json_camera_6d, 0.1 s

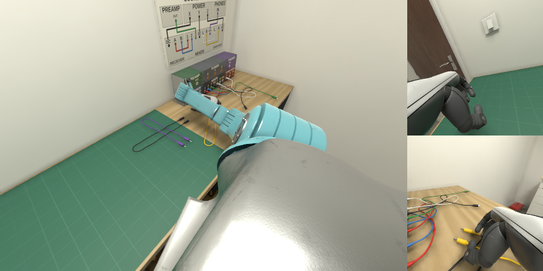R 39 -163 831, 8 12 99, 99 9 -9, 12, tips 17 28 107, 17 66 107, 6 43 74. L -502 376 179, -25 34 91, 96 24 17, 12, tips 17 -28 107, 17 -66 108, 6 -44 74. Base. Head -68 45. Camera 512, 0 -71 -71
{"right": {"position": [0.039, -0.163, 0.831], "rotation": [0.105, -0.988, 0.116, 0.991, 0.094, -0.095], "gripper": 0.012, "thumb": [0.017, 0.028, 0.107], "index": [0.017, 0.066, 0.107], "middle": [0.006, 0.043, 0.074]}, "left": {"position": [-0.502, 0.376, 0.179], "rotation": [0.155, -0.912, 0.380, 0.956, 0.235, 0.175], "gripper": 0.012, "thumb": [0.017, -0.028, 0.107], "index": [0.017, -0.066, 0.108], "middle": [0.006, -0.044, 0.074]}, "base": [0.000, 0.000, 0.000], "head": [-1.187, 0.785]}

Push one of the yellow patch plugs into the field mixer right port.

{"right": {"position": [0.039, -0.165, 0.834], "rotation": [0.104, -0.988, 0.116, 0.991, 0.094, -0.094], "gripper": 0.012, "thumb": [0.017, 0.028, 0.106], "index": [0.017, 0.066, 0.107], "middle": [0.006, 0.043, 0.074]}, "left": {"position": [-0.502, 0.376, 0.179], "rotation": [0.155, -0.912, 0.380, 0.956, 0.235, 0.175], "gripper": 0.012, "thumb": [0.017, -0.028, 0.107], "index": [0.017, -0.066, 0.108], "middle": [0.006, -0.044, 0.074]}, "base": [0.000, 0.000, 0.000], "head": [-1.186, 0.785]}
